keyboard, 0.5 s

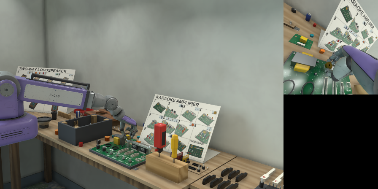R -57 568 1607, 1 100 1, 89 -1 46, 17, tips 15 32 121, 24 65 123, 6 64 122, -8 28 64, -17 31 56. Base. Camera 646, 1 21 98, 100 -3 0

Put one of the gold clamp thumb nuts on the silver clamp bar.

> f1 w1 q13 z3 thumb -2 -11 3 index 1 9 2 middle 0 11 4
